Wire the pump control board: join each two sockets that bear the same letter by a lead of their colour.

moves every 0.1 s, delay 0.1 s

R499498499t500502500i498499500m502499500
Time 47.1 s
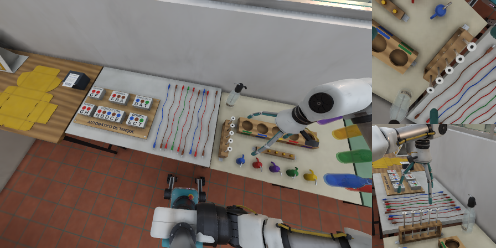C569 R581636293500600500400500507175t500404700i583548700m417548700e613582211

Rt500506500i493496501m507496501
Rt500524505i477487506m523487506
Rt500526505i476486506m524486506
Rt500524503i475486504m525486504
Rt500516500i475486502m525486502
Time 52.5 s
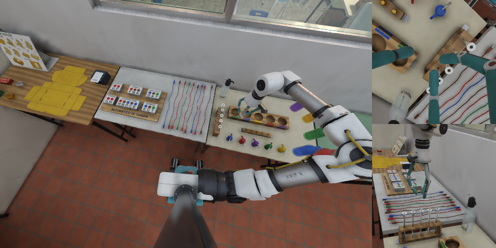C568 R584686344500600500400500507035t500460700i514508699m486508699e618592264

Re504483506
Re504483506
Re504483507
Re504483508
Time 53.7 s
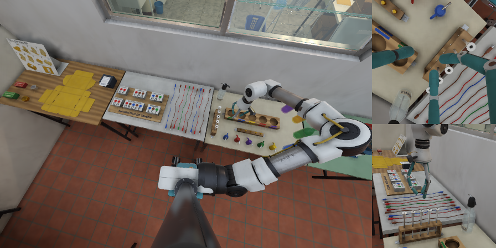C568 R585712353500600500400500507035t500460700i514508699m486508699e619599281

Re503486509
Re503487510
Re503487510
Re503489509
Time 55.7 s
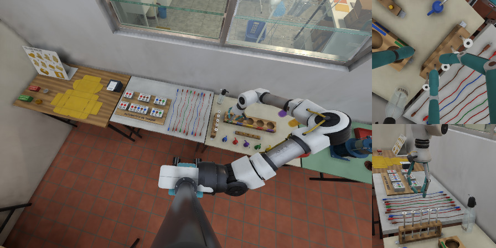C568 R581732355499600500400499507035t500460700i514508699m486508699e615605291

B509556526
B510559528
B510558527
B509552525
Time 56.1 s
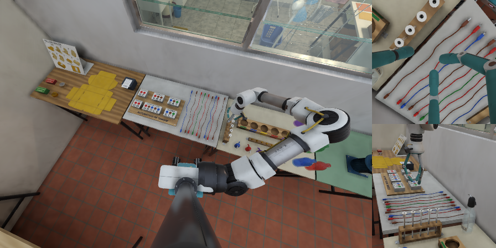C568 R581731354500600500400500507035t500460700i514508699m486508699e619604290

B508543521
B506531516
B503517509
B501506503
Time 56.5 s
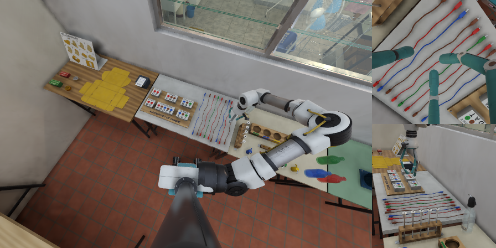C569 R588731353501600499400501507035t500460700i514508699m486508699e626606289

B503506500
B507513500
B511524500
B515534500
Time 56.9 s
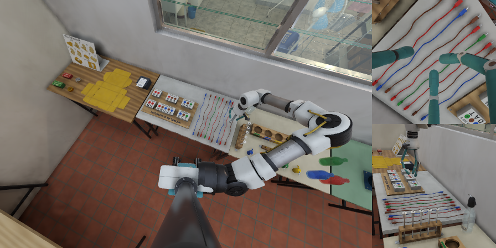C568 R584732355499600500400499507035t500460700i514508699m486508699e618606291

B518541500
B521546500
B524550500
B527554499
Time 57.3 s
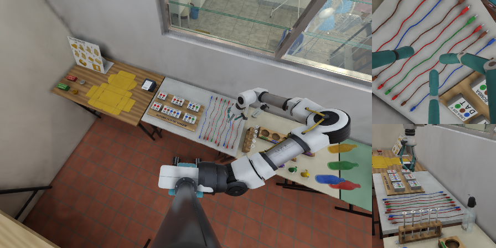C568 R581731354500600500400500507035t500460700i514508699m486508699e618604291

B528557500
B529559500
B530561500
B531562500
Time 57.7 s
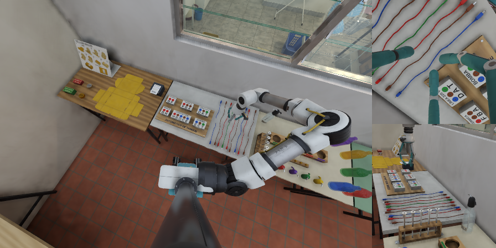C568 R583732354500600500400500507035t500460700i514508699m486508699e620605290

B530563500
B529561500
B527558500
B526554500
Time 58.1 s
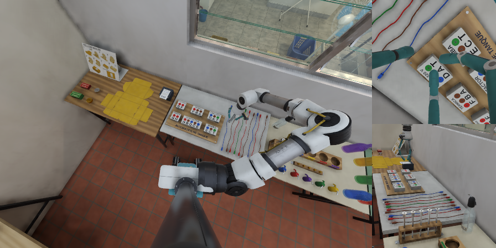C568 R584732354500600500400500507035t500460700i514508699m486508699e622605289

B524549500
B521543500
R501499499 B517536500
B514530500
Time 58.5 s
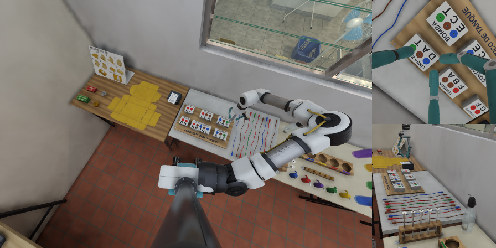C569 R586732354500600500400500507035t500460700i514508699m486508699e624606289

B511522500
B507514500
B503506500
hold
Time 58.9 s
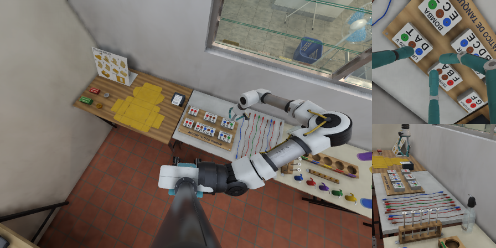C569 R587732354500600500400500507035t500460700i514508699m486508699e623606289

hold
hold
hold
hold
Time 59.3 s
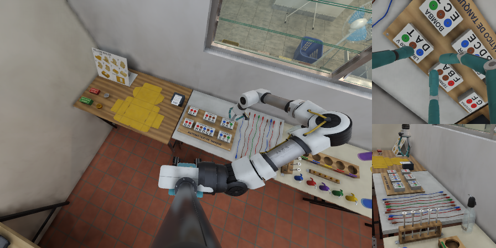C568 R585732354499600500400499507035t500460700i514508699m486508699e620606291

hold
hold
hold
hold
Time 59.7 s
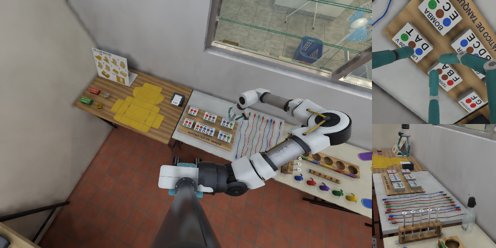C568 R585732354500600500400500507035t500460700i514508699m486508699e619605291

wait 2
R498498498500501501500
R498497496500503502500
R497497493500505504500e505501493
R496496490499508506500e505499490
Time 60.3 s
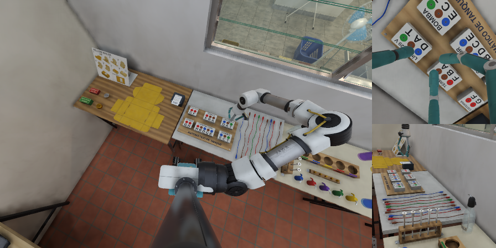C568 R584732354498600500400498509035t500460700i514508699m486508699e620606291

R495494489499511508500e506499487
R495493489499515510500e509500483
R495491490500518512500e511500478
R496489491500521513500e512500475
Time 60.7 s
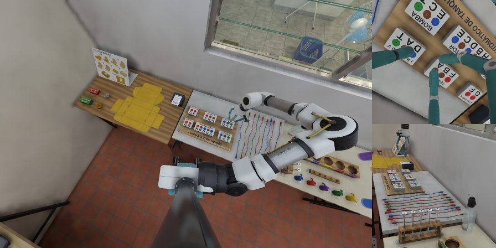C568 R583730351489599499403489522035t500460700i514508699m486508699e621604287

R498487493501525515500e513501471
R500485497501529516500e514502468
R503484500502532518500e515504464
R506484504502536519500e515506462
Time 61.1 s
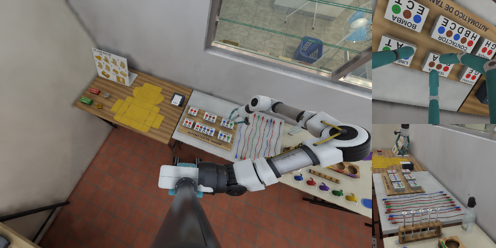C568 R581726349473596506416474548035t500460700i514508699m486508699e624603278

R511483507502539521500e516508460
R516483509502542522500e516511458
R522485510502544523500e516515457
R529488511501546524500e516519456
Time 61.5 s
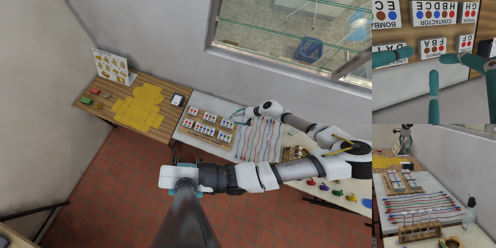C568 R584721353457587523454457577035t500460700i514508699m486508699e628604266

R535493509500548526500e516522457
R541499507498550527500e515525459
R545508502495551527500
R547519495492552528500
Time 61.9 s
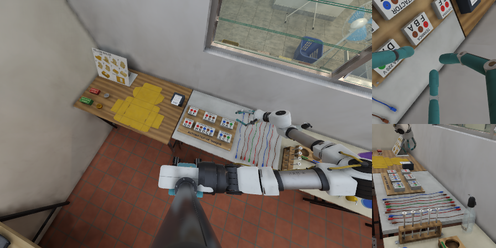C568 R596718359453574548514453587035t500460700i514508699m486508699e632609252

R545530488490552529500e513536464
R541542480487551529500e512538468
R534553472484548528500
R527559467483542523500
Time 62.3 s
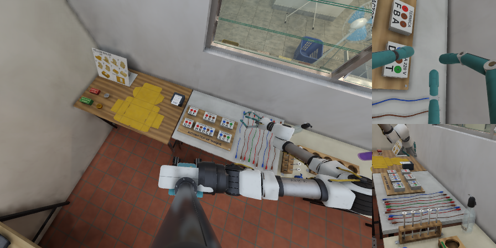C568 R611728356463567564572478565035t500460700i514508699m486508699e636619240

R522557466484533513500
R519550467486520500500
R519540468487508488500e502522486
R519533469487499481500e501518487
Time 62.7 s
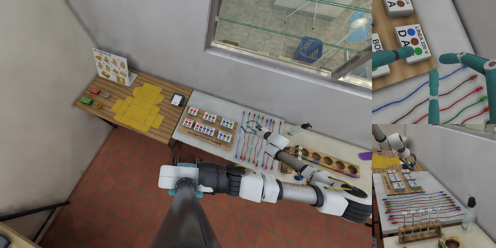C568 R620747346476574563592498538035t500460700i514508699m486508699e639631232

R515528468486493478500e501517487
R510525466484489479500e501518489
R505523465484487481500e501517490
R500521464483485484500e501518493
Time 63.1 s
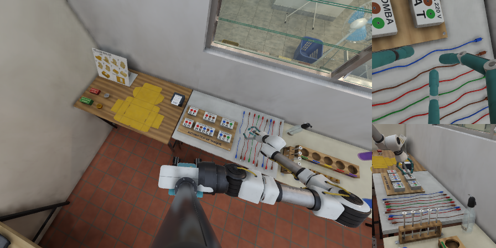C568 R627758335491586550587483546035t500460700i514508699m486508699e639637227

R497519464483484486500e501517493
R494516464482482489500e501518496
R491513465482482491500e501519497
R489510467483482493500e501517498
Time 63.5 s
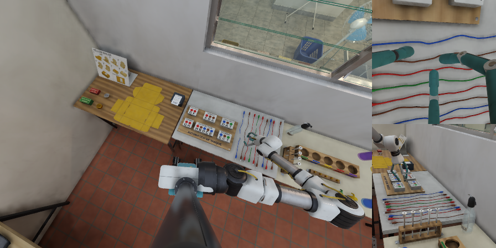C568 R627765322497595532574481565035t500460700i514508699m486508699e639642224

R487507469484482494500e501516500
R487505470485482496500e501513500
R488504473486483497500e501514502
R488502475488485498500e500512501
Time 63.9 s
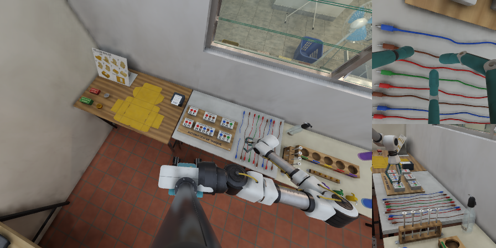C568 R624768311499599514557489581035t500460700i514508699m486508699e639647223

R489501479489486499500e501511502
R490500481490488500500e501509502
R491498485492490500500e501507502
R493498488494492500500e500505502
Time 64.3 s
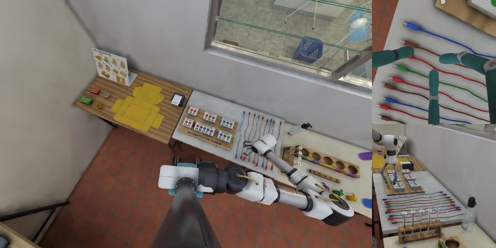C568 R621769303499600502544499590035t500460700i514508699m486508699e639651223

R495498491495494500500e501504502
R496499494497496500500
hold
hold
